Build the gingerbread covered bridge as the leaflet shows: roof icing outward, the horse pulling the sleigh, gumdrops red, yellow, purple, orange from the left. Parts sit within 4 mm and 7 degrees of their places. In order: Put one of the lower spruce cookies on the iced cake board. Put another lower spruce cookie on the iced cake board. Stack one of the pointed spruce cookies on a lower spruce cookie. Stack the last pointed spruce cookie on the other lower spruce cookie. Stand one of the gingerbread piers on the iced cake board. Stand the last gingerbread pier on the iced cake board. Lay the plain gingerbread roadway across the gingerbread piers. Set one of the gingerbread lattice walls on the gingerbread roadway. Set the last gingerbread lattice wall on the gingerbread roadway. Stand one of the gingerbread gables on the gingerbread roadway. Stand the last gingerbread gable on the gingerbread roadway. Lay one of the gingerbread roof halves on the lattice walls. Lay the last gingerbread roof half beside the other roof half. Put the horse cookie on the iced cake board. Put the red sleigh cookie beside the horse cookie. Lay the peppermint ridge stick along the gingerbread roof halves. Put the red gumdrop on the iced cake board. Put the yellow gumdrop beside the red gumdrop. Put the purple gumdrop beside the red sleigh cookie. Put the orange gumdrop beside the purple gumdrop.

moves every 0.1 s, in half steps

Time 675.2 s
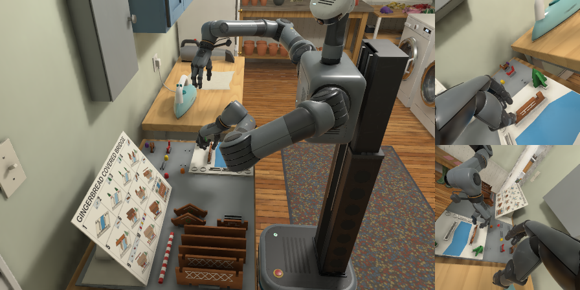C534 R481638579500600499451499413072t517502623i528591625m506591625r487540567e577598634 L486688522498600505597503476018t517471624i525436625m506436624r487460566e519624423

L495506383503552495500e568444380
L497508384503552495500e570432399
Re471516495 L497508384504552493500
L501506389504548493500
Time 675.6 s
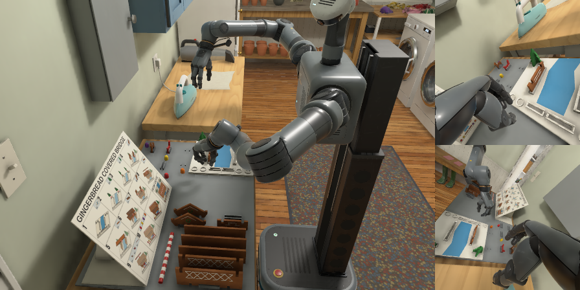C534 R481638579500600499451500413072t517502623i528591625m506591625r487540567e577598634 L485689499504600506583500444018t517471624i525436625m506436624r487460566e536610399

R504500502 L508506397503544495500
L517508407501540494500
L522506417501536494500
L526506427502530496500
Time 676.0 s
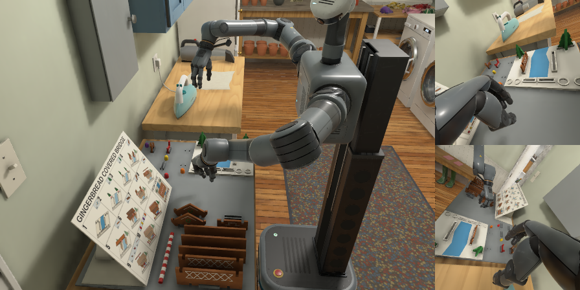C534 R481638579500600499451500413072t517502623i528591625m506591625r487540567e577598634 L488690476510599506558499419018t517471624i525436625m506436624r487460566e547594393

L529506434502530496500e515488494
L539506423500536496500e520510488
L549506413501542494500
L554504404502546492500
